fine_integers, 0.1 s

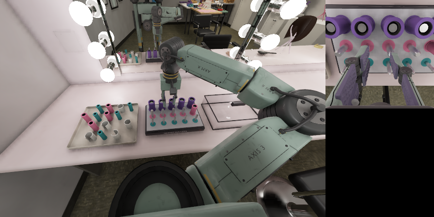R 619 -79 142, 0 -1 -100, 0 -100 1, 36. Base. Head -6 49. Camera 234 -8 534, 66 -7 -75, -10 -100 0
61899,-7860,14172,31342,8,14,3589,0,0,0,-993,8513

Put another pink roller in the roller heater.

62216,-2665,13872,31402,20,40,3589,-18,-1,1,-995,8510
